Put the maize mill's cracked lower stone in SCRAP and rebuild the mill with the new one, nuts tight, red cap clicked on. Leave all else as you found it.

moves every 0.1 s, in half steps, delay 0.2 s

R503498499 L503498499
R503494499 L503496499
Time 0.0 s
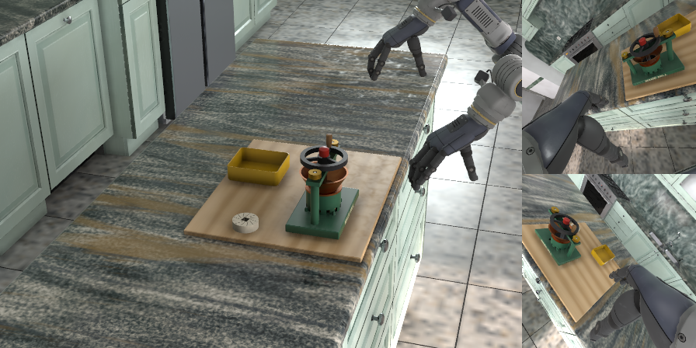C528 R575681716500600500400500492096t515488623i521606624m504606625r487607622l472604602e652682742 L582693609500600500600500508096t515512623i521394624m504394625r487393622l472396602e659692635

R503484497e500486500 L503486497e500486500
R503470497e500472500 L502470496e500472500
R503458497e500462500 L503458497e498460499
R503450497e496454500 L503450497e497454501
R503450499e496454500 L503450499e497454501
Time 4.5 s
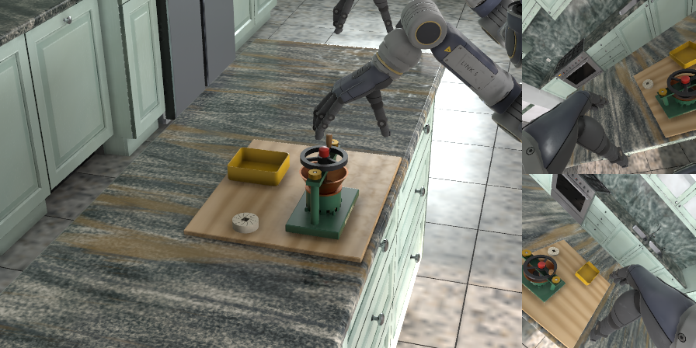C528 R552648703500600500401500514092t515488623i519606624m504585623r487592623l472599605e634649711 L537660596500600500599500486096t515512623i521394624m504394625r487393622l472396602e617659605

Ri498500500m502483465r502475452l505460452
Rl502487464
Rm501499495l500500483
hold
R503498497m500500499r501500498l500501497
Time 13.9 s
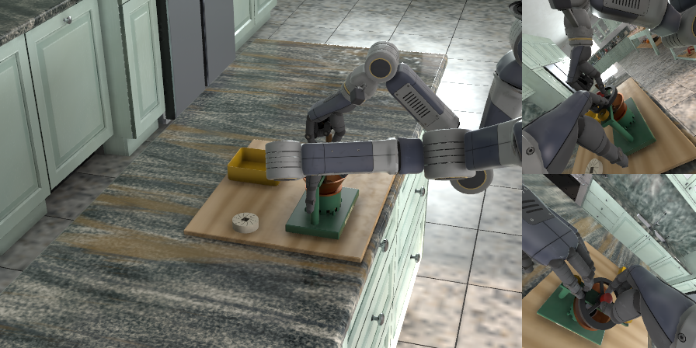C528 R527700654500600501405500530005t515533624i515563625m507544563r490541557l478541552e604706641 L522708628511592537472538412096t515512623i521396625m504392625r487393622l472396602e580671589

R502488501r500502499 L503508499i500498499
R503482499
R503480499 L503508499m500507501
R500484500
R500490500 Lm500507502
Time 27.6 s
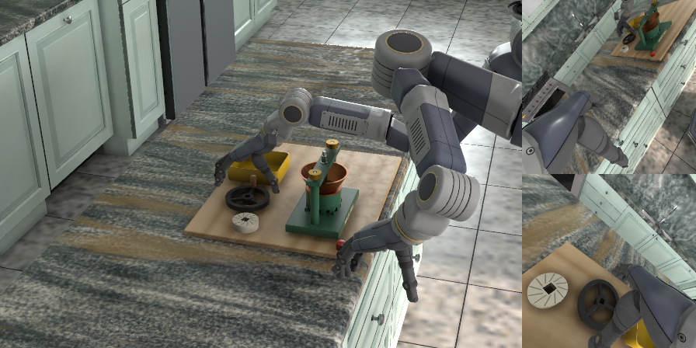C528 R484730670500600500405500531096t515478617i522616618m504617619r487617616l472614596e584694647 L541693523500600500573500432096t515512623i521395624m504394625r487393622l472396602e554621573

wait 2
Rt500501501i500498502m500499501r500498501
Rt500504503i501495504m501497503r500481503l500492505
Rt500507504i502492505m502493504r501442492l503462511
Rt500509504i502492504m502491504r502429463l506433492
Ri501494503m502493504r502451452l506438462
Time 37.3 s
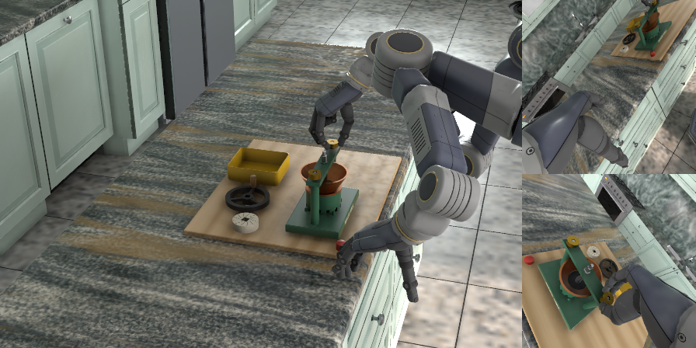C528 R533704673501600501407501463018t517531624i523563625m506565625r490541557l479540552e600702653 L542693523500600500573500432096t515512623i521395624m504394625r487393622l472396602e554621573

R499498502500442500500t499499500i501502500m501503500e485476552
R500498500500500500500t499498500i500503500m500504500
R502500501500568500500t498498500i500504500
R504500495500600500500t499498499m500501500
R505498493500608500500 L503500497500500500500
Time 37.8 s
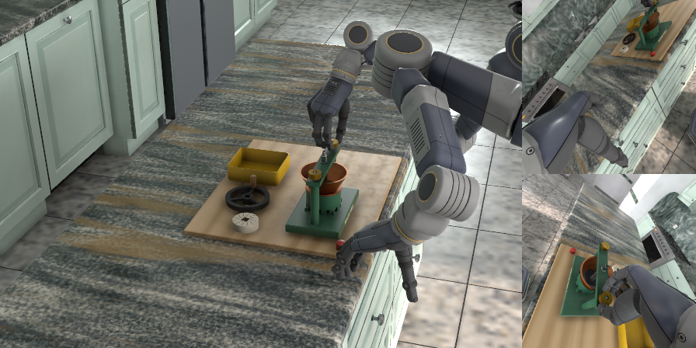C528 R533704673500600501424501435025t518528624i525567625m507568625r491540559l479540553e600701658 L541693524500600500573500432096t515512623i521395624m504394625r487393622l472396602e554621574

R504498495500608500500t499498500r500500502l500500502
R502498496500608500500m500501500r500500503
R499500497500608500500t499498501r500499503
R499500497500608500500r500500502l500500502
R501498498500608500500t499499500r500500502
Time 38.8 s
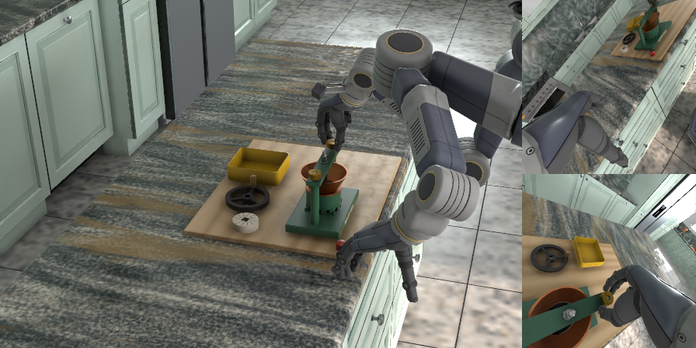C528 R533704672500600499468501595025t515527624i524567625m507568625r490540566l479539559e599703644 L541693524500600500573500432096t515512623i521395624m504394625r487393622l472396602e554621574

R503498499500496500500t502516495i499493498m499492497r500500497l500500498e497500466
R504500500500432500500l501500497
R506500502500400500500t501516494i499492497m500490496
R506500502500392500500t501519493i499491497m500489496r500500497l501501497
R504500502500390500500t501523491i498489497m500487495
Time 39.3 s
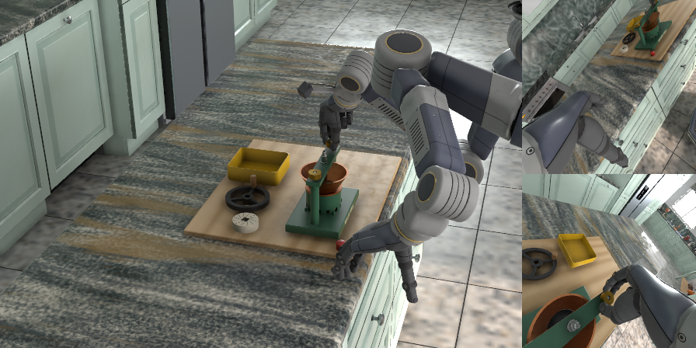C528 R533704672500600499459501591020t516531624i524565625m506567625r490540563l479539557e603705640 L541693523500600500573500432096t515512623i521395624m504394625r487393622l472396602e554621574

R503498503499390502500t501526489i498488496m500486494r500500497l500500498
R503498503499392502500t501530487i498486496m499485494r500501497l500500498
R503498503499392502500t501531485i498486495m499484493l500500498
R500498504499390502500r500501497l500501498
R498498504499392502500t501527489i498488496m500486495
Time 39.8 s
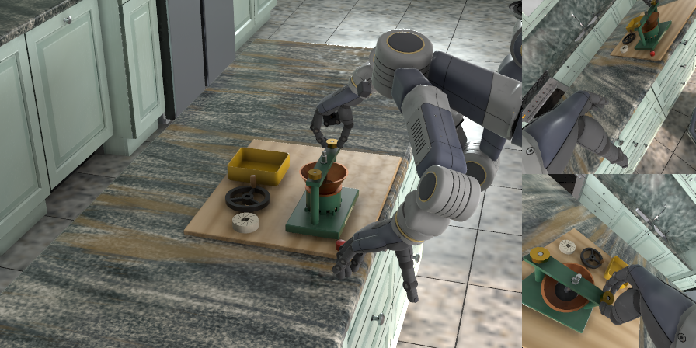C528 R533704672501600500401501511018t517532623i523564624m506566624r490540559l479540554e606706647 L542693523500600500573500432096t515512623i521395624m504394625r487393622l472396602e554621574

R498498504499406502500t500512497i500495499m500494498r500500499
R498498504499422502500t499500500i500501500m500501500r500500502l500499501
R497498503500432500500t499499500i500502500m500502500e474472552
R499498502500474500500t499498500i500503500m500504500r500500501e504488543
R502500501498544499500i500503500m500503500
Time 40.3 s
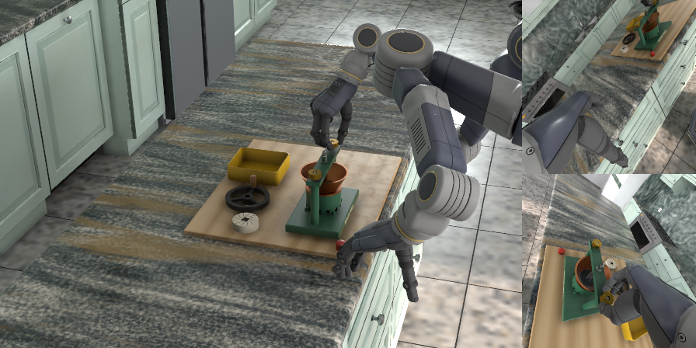C528 R533704673500600500429500430021t518529624i524565625m506566624r490541558l478540553e596699660 L541693524500600500573500432096t515512623i521395624m504394625r487393622l472396602e554621574

R503500497498592499500m500501500
R505498493500606500500t499500499
R505498493502608501500i500499500
R502498496500608500500i500498500
R499498497500608500500
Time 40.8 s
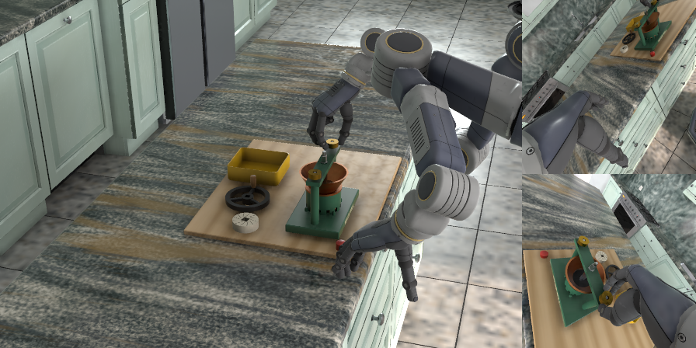C528 R533704673501600500402501482026t517528624i523568625m506568624r490541559l478540553e607705651 L542693524500600499573500432096t515512623i521395624m504394625r487393622l472396602e554621574

R499500497500608500500t499497501i500501501r500500502l500500503
R501500498501608498500m500501501r500500503l501500503
R502500496501608498500i500501500r500500502l501500502
R499498497500596500500t499503501i500495500m501496501r500500505l501500504
R499498497500574500500t499504500
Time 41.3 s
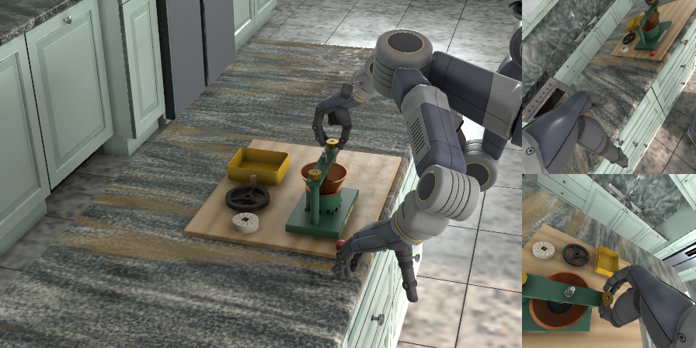C528 R533704672500600499435501576029t516525624i523568625m506569625r490541561l478539556e605706644 L541693524500600500573500432096t515512623i521395624m504394625r487393622l472396602e554621574

R501500498501558498500t499505500m500495500
R503500499501552498500t500504499i500499499m500497498e461482484
R503500499501542498500t502516495i499493497m499491496r500500498l500500498e468486467
R503500497500520500500t504529489i498487495m499487494r500500497
Rt505534485i498484494m499484493l501500497
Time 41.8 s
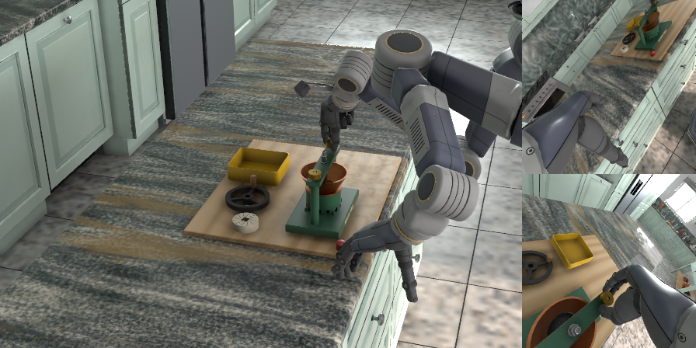C528 R532704672500600500493500600022t514528624i524565625m506566625r490541566l479539559e595702639 L541693524500600499573500432096t515512623i521395624m504394625r487393622l472396602e554621574

R503498499i497483494m500483492r500500497
Rt504531487m500483493r500500497l501501498
Rt502523492i498487496m500487495l500500498
R503498499500496500500t502520493i499488497m499488496r500500497l500500498
R503498499498460499500t501519493i499489497m500489496l500500498
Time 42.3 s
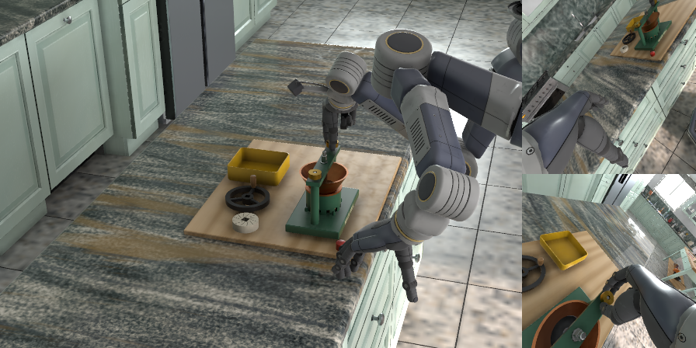C528 R532704672500600500498500600018t516531624i523564625m506565625r490541561l479540555e594701638 L541693524500600500573500432096t515512623i521395624m504394625r487393622l472396602e554621574

R504498500498416499500t501517494i498490497m500490496r500501497l500501498
R504500500500394500500t501515495i498492498m500491497l500501498
R504500500500392500500t501516495l500501498
R504500502499392502500t502520493i498490497m499490496r499501499
R504500502499392502500t502523492i498487496m500488495l500501499
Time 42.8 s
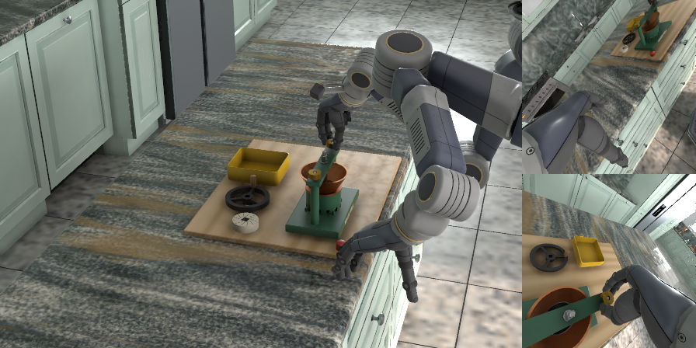C528 R533704672501600499439501579020t515530624i524564625m506565625r490541557l479541552e605706642 L542693524500600500573500432096t515512623i521395624m504394625r487393622l472396602e554621574

R504500502500392500500t502525491m500488495r499501499
R501500503500392500500r500501499
R501498503499392502500
R501498503497394501500t501520493i499490497m500491497
R500498504498406499500t500508498i500496499m500496499
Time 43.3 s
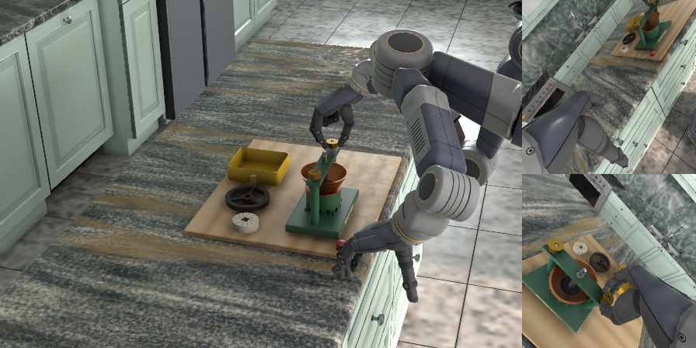C528 R533704672501600500401501488019t516530624i523563625m506565625r490542556l478542551e603704650 L542693524500600500573500432096t515512623i521395624m504394625r487393622l472396602e554621574

R499498502500422500500t500499500i500501500m500501500
R497498501500432500500t500498500i499502500m500502500e479472552
R502500501500486500500t499498500i499503500m500504500e510494534
R504500500499560497500t499498500i500504500
R506500496498598499500
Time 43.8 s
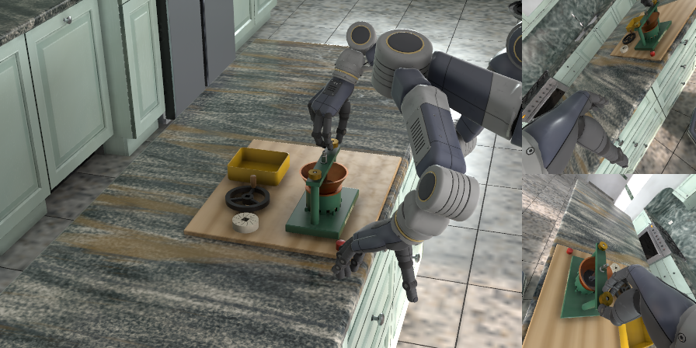C528 R532704673500600501435500424024t516527624i524566625m507566625r490543556l478542551e598699662 L541693524500600500573500432096t515512623i521395624m504394625r487393622l472396602e554621574

R504498495500606500500r500499502l500499501
R502498494500608500500t500499500m500501500
R502498496500608500500i500501500r500498506l501498505
R501500498501608498500t500499500r500499504l501499503
R499500497501608498500l501498504
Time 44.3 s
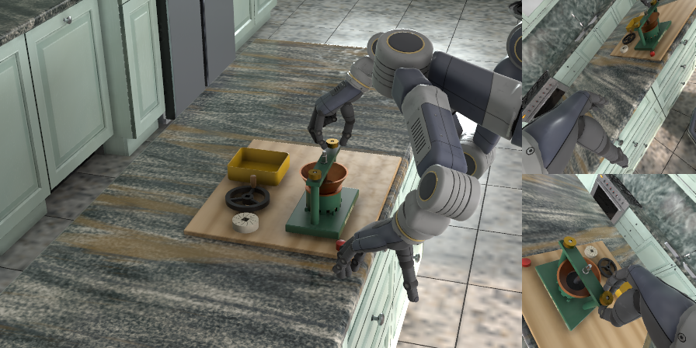C528 R533704672500600499400501507029t515525624i524569625m507569625r490542558l478541552e608707649 L542693524500600500573500432096t515512623i521395624m504394625r487393622l472396602e554621574

R499500497502608501500r500500502l501498503
R499498497502608501500t500502500i500499500m500498500r500500505l500500504
R501498498501592498500t500505500i500495500m500495500
R501498498501570498500m500495500l500501502
R501500498500556500500t499504500i500495500m500498500
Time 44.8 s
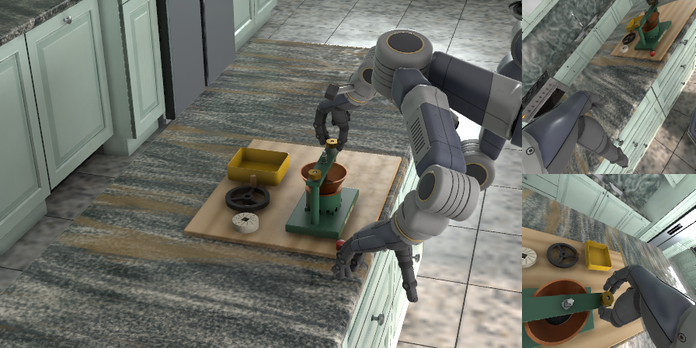C528 R533704672499600500453500589029t516525624i524569625m507569625r490540565l479539558e602705643 L541693524500600500573500432096t515512623i521395624m504394625r487393622l472396602e554621574

R501500498500552500500t500504499i500498500m500497499e462482476
R503500497499508497500t502518494i499492497m499490496r500500497l500500498e489494469
R503500497499442497500t505531487i498486495m499484493l501500497
R504498500500402500500t505532486i497483494m499482492r500500497
R504498500499392502500t504532485i497483494m500481492r500500497l501501497
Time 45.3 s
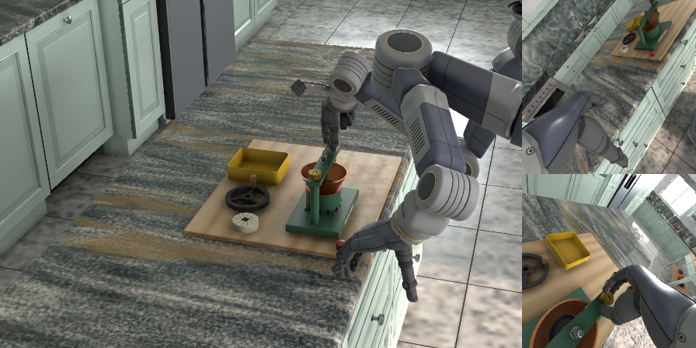C528 R532704672500600499481501598020t515531624i524565625m506566625r490541565l479539559e599704639 L541693524500600500573500432096t515512623i521395624m504394625r487393622l472396602e554621574

R504498502499392502500t502532485r500500497
R502498501500392500500t501531486m500483493r500500497l500500498
R502498501500392500500t501529487i497484494m499484493r500500497l500500498
R502498501499392502500t500527489i497486495m499486494l500500498
R500498500499392502500t499523491i497488496m499488495r500501497l500501498
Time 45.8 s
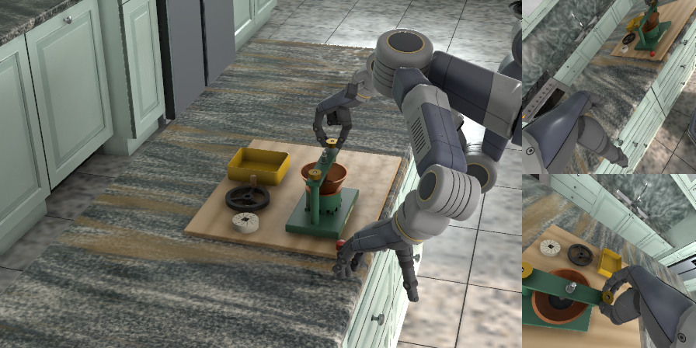C528 R533704673501600500406501535018t517532624i524564625m507565625r490541560l479540555e607706645 L542693524500600500573500432096t515512623i521395624m504394625r487393622l472396602e554621574

R500498500500390500500t499520493i498490497m500490496
R499498502500400500500t499510497i499495498m500495498r500500499
R499498502499418502500t500501500i501500500m501500500r500499501l500499501
R498498499499430502500t500499500i500501500m500502500e474472548
R501498498500466500500t499498500i500502500m500503500r500500501e501486546
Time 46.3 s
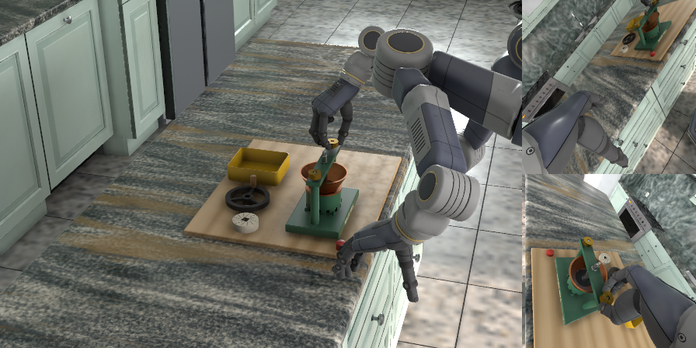C528 R533704673501600500419501441019t518531624i524565625m505565625r490541557l479541552e597700656 L541693524500600500573500432096t515512623i521395624m504394625r487393622l472396602e554621574

R503500499501538498500t499498499i500504500m500504500
R505500498501590498500t499498499
R505498493500606500500i500502500
R503498493500608500500t499497500i499500500r500500502l500500502
R502498496500608500500t498497501i499500500r500500504l501500504
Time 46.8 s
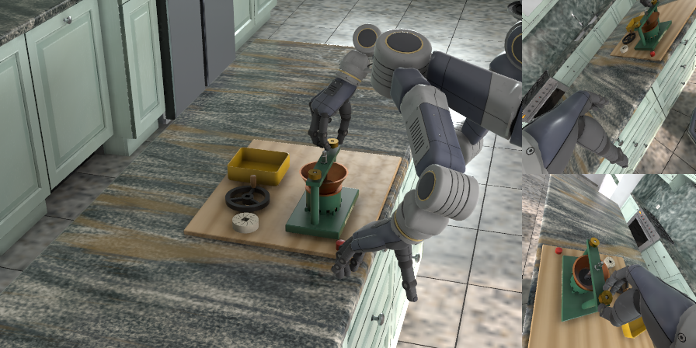C528 R533704673501600500408501460027t518527623i525569625m506569625r490541559l478540553e604704654 L541693524500600499573499432096t515512623i521395624m504394625r487393622l472396602e554621574

R501500498500608500500t498498501
R501500498500608500500r499500504l500500504
R500500496500608500500l500500502
R500500496501608498500r500500502l500500502
R501498498501598498500t499505500i500496500m501495500r500500502
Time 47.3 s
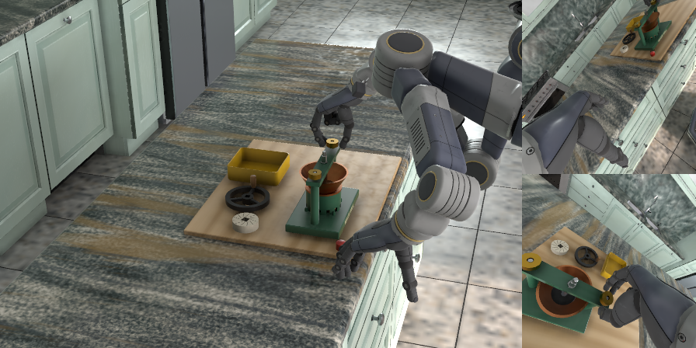C528 R533704672500600499419501559031t516524624i524569625m506569625r490540564l479539558e608707645 L541693524500600500573500432096t515512623i521395624m504394625r487393622l472396602e554621574

R501498498501576498500
R501500498501560498500t500505500i500496500m500495500
R501500498500554500500t501500500i500501500m500499500e462482482
R503498499500522500500t501512497i499495499m499494498r500500499l500500499e481492468
R503500497500456500500t503526490i498489496m499487494r500500497l500500497
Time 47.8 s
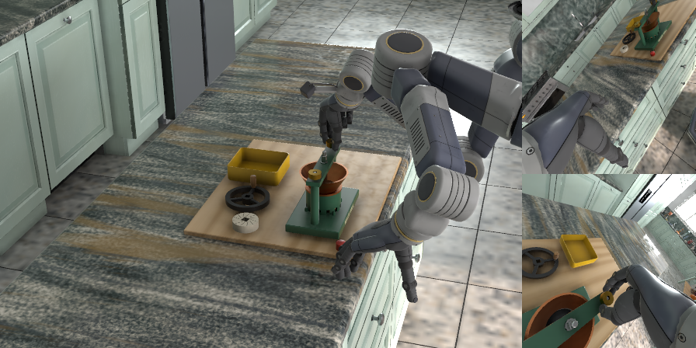C528 R532704672500600500484500599023t515528624i524565625m506566626r490540566l479540559e596702641 L541693524500600500573500432096t515512623i521395624m504394625r487393622l472396602e554621574

R505500498500408500500t504535484i498483494m499482491l501500497
R506498500500394500500t502529487i498486495m500483492r500500497
R506498502500392500500t502530486i498484495m500482492r500500497l501501498
R504498502500390500500t501530486l501500498
R503498503500390500500t500529487i498485495m499483493r500500497l500500498
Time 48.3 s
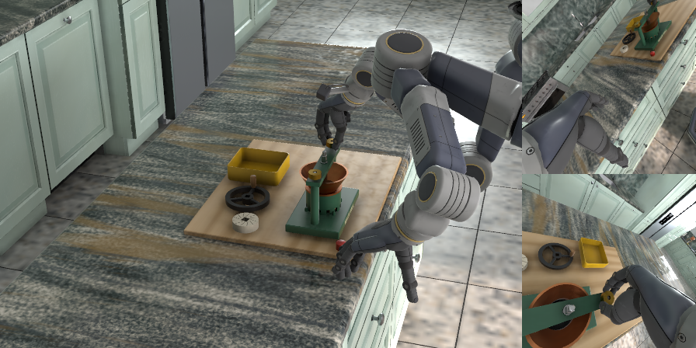C528 R533704672501600499431501573017t517533623i523564624m506566625r490540563l479540556e607707642 L542693524500600500573500432096t515512623i521395624m504394625r487393622l472396602e554621574

R501498503499392502500t500526489i498487496m499485494l500500498
R501498503499392502500t499523490i498489496m499487494r500501497l500500498
R500498504499390502500t498520492i499491497m500489495l500501498
R500498504497398501500t499512497i499495499m500494498r500500499l500500499
R498498504499416502500t500502500i500499500m500499500r500499501l500500501
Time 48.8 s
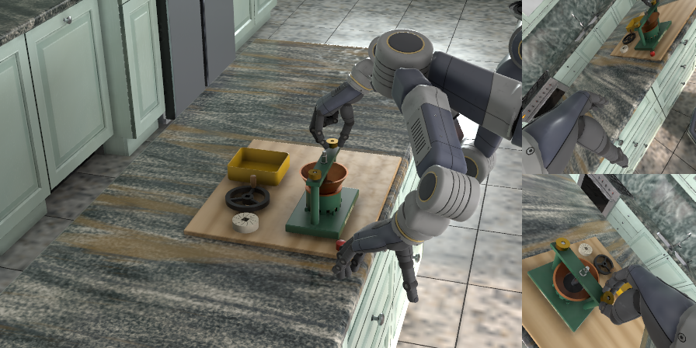C528 R533704672501600501403501478018t517532624i523563625m506565625r490541558l479540553e602704651 L542693524500600500573500432096t515512623i521395624m504394625r487393622l472396602e554621574

R499498502500428500500t500499500i500501500m500501500
R499498502500454500500t499499500i500503500m500503500e494480552
R502500501500520500500t499498500i500504500m500504500r500500501
R504500500498582499500t498498499i500504500
R504498495498606499500i500503500
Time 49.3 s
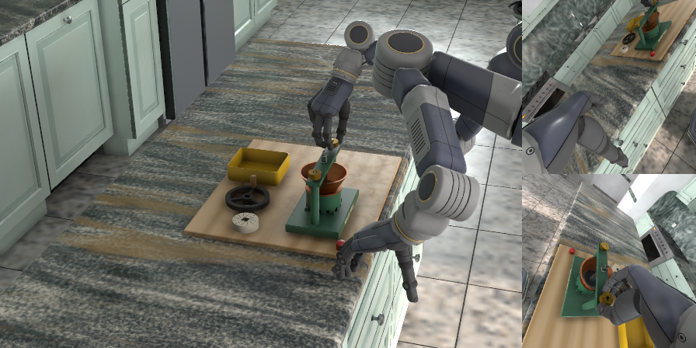C528 R533704673500600501432501427024t519528624i524566625m506567625r490540559l478540554e599700661 L541693524500600500573500432096t515512623i521395624m504394625r487393622l472396602e554621574

R504496495500608500500t499497500i500501500r500500501l500500501
R502498494502608501500t499497500r500500503l500500502
R500500496500608500500t498498501r500501503
R499500497500606500500r500501503l500500502
R501500498501606498500r500501503
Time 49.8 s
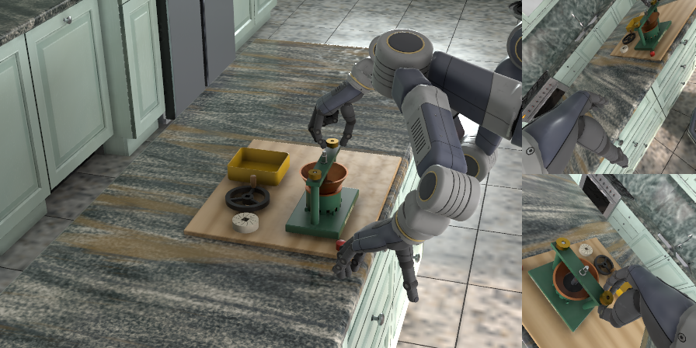C528 R533704672501600500402501518030t517525624i524569625m506569625r490540562l478540555e609707648 L542693523500600500573500432096t515512623i521395624m504394625r487393622l472396602e554621574

R501500498501608498500r500500502l500500502
R499498497502602501500t500505500i500496500m500495500r500499502l501499503
R499498497502582501500
R501498498501564498500t500505500i500496500m500495500
R502498501499556497500t500501499m500499499
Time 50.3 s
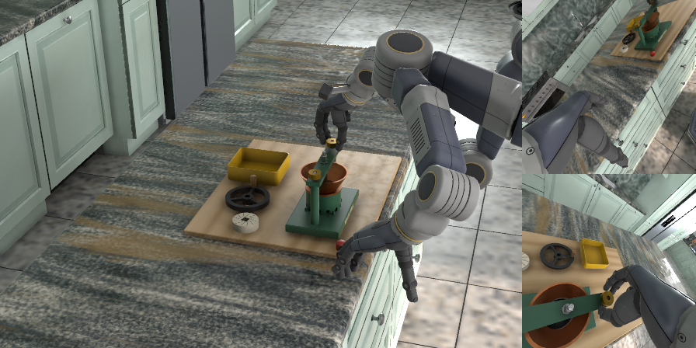C528 R533704672499600500460500592026t515526625i524567625m506568626r490540565l479539559e601704643 L541693524500600500573500432096t515512623i521395624m504394625r487393622l472396602e554621574

R503498499500546500500t501512497i499495499m500494498r500501499l500500499e464482468
R503500497500524500500t503526491i498489497m500488495r500500497l500500497
Ri498489496
Rt503525490i498487496m499486494r500500497l501501497
R502500501500500500500t503527488i498485495m499484493r500500497l501501498
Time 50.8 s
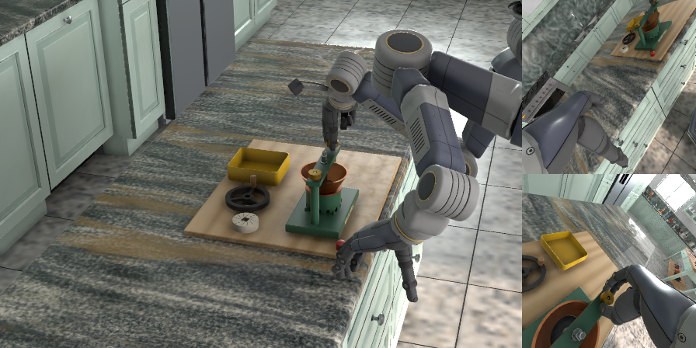C528 R532704672500600500498500600019t516532624i524565625m506566625r490540564l479539557e594701638 L541693524500600500573500432096t515512623i521395624m504394625r487393622l472396602e554621574

Rt503530486i498484494m499483492r500500497l501501498
Rt502525490i498487496m500486494r500500497l500500498
R503498499500486500500t501518494i498491497m500489496r500500497l500500498
R504498500498444499500t501517494i498492497m500490496l500500498
R504500500498408499500t501516495m500490497r499501498l500501498
R504500500500394500500t501518494m500490496
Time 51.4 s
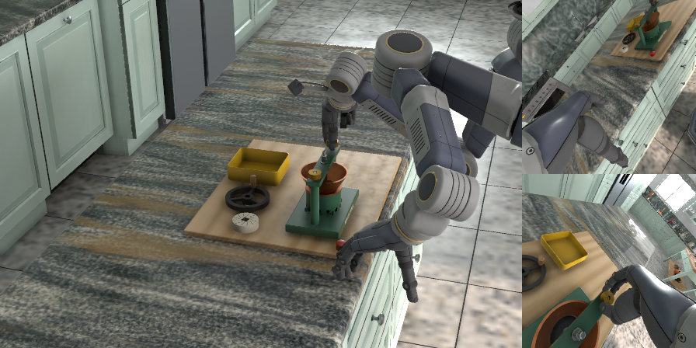C528 R532704672500600500488500599018t516532624i524564625m506566625r491540559l479540553e597703639 L541693524500600500573500432096t515512623i521395624m504394625r487393622l472396602e554621574

R504500502499392502500t501521492i498490497m500488495
R504500502499392502500t502527489i498487496m499486494r500502499l500501499
R504500502499392502500t502530486i498485495m499484493
R503500503499392502500t502531486
R501498503500392500500r500501499
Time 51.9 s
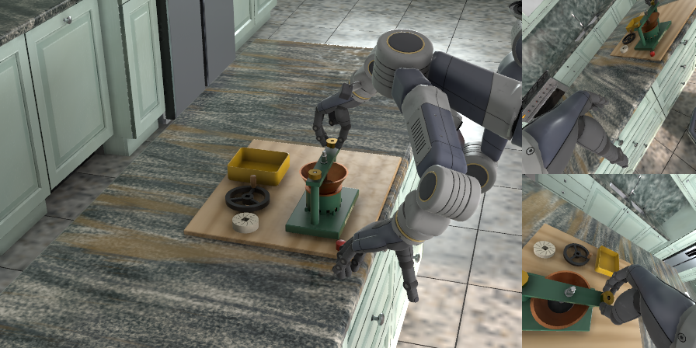C528 R533704672501600500409501542018t516532624i523564624m506565625r490542557l478542551e607707644 L542693524500600500573500432096t515512623i521395624m504394625r487393622l472396602e554621574

R500498504500392500500t502530487
R498500504499396502500t501520492i498491497m500490496
R498498504499412502500t500505498i500498499m500498499
R499498502498426499500t499500500i500501500m500502500r500499500
R499498502498444499500t499499500i500502500m500503500e485476552
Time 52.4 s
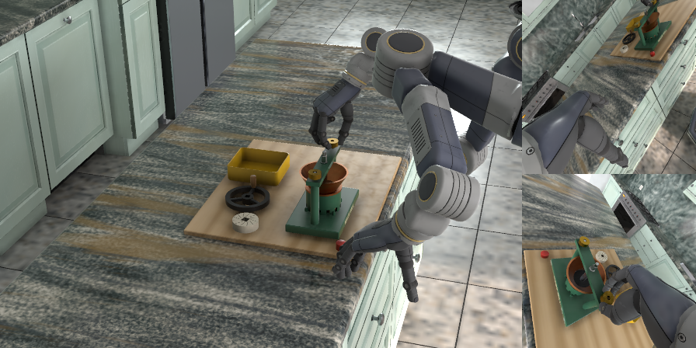C528 R533704673500600501415501447019t517531624i524564624m506565624r490543556l478542551e598701656 L542693524500600500573500432096t515512623i521395624m504394625r487393622l472396602e554621574

R500498500500508500500t499498500i500503500m500504500
R503500499500574500500i500503500m500502500
R504500495500602500500t499499499i500502500
R504498495500608500500
R502498494500608500500t499498500r500500503l500499502
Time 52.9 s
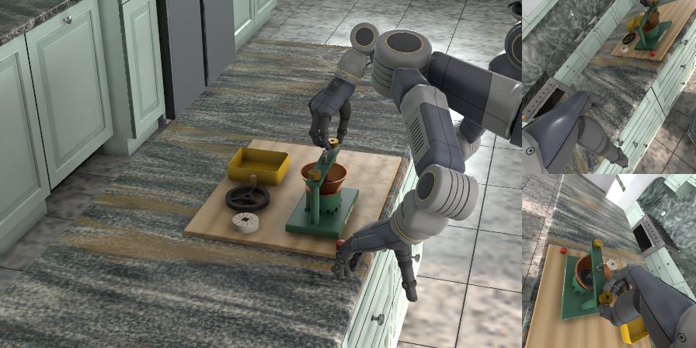C528 R533704673500600500412500453026t517527624i524568625m506569625r490542556l478542551e603703655 L541693524500600499573499432096t515512623i521395624m504394625r487393622l472396602e554621574

R502500496500608500500t499498501m500501501r500499504l500498504
R501500498500608500500t499498501r500499503l500499503
R499498497500608500500t499498501i500501501r500499505l501498503
R500498496501608498500l501498503e469490492
R499498497501604498500t499504500i500498501m500496500r500500506l501499505
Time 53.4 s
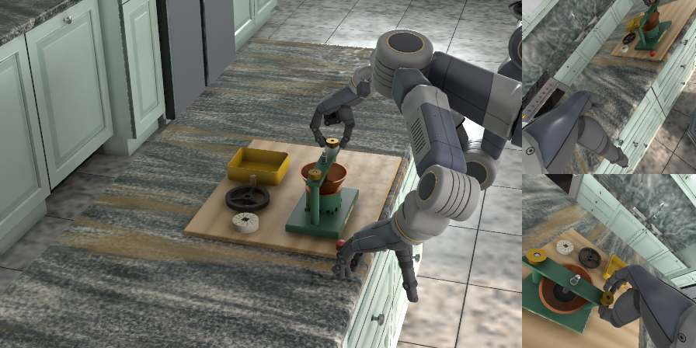C528 R533704672500600499415500552029t516525624i524569625m506570625r490541560l478540554e608707645 L541693524500600500573500432096t515512623i521395624m504394625r487393622l472396602e554621574

R500498500500586500500t500506500i500495500m500495500
R501500498500564500500i500494500m500495500
R501500498501556498500t500503499i499498499m500498499
R501498498501542498500t501515495i499493497m500493496r500500498l500500498e465484464
R503498499500484500500t503524491i498489496m500489495r500500497
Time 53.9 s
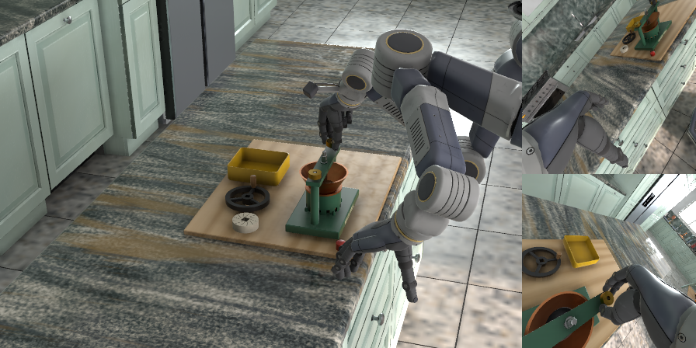C528 R533704672499600500480500598023t515528625i524566626m506566626r490541566l479539559e597703643 L541693524500600500573500432096t515512623i521395624m504394625r487393622l472396602e554621574

R505500498498422499500l501500497
R504498500500396500500i498489497m500489496r500500497l501501497
R504498502500392500500t503524491i498487496m500488495r500500497
R504498502499392502500t503527489i498486495m500486494l500500498
R502498501499392502500t503531486i498484494m499485493r500500497l500500498
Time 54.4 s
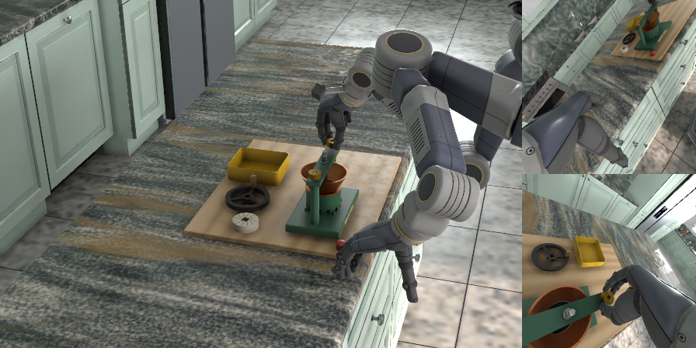C528 R533704672501600500437501578020t515531623i523565625m506565625r490541562l479540556e606706642 L542693524500600500573500432096t515512623i521395624m504394625r487393622l472396602e554621574

R502498501500392500500t503532485i498483494m499485493l500500498
R502498501500392500500m499485494r499500497l500501498
R499498502499390502500l500501498
R499498502499392502500t502525491i498488497m500489496
R500498500499408502500t500509498i499496499m500497499r501500500l500500501
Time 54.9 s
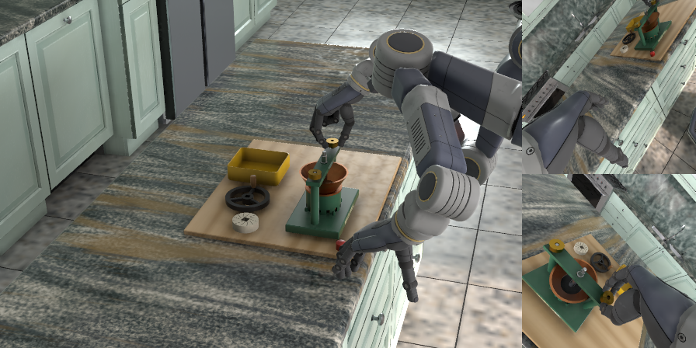C528 R533704673501600500401501486018t516531623i524565625m505564624r490540558l479540552e603704650 L542693524500600500573500432096t515512623i521395624m504394625r487393622l472396602e554621574

R500498500500424500500t499499500i500501500m500502500r501500501
R500498500500436500500t499498500i500502500m500503500e481474553
R503500499501494498500t499497500i500503500m500504500r500500501e513496531
R505500498501564498500l500499500
R505498493500600500500m500501500
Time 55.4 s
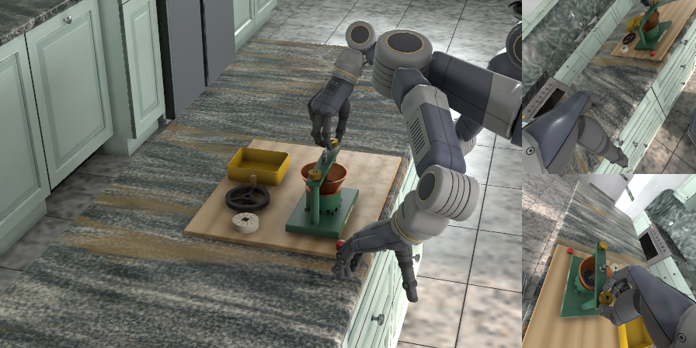C528 R532704673500600500435500424024t516528624i524567625m505566624r491540559l478540553e598699662 L541693524500600500573500432096t515512623i521395624m504394625r487393622l472396602e554621574

R505498493500608500500t499497500m501501500r500500502l500500502
R502498494500608500500r499500503l500500503
R500500496500608500500m501501500r499500504
R499500497500608500500l500500502
R501500498500608500500i500501500r500500502
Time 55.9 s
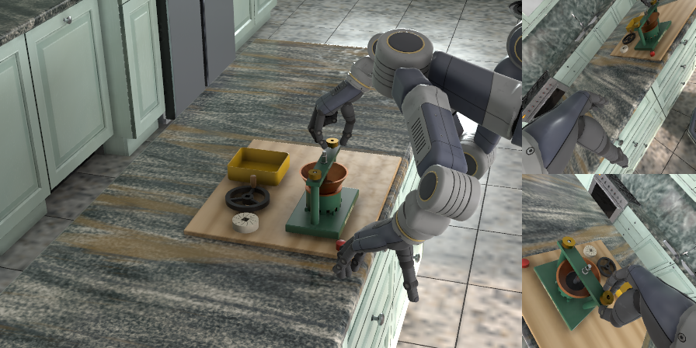C528 R533704673501600500400501509029t515525624i524569625m506569625r490540561l478540555e609706649 L542693523500600500573500432096t515512623i521395624m504394625r487393622l472396602e554621574

R502500496500608500500m500501500r500500502l501500502
R501498498503606499500t500501500i500498500m500499500r500500503l501499503
R499498497503590499500t500504500i499496500m500496500
R499498497500568500500
R500498500498556499500i500496500m500496500
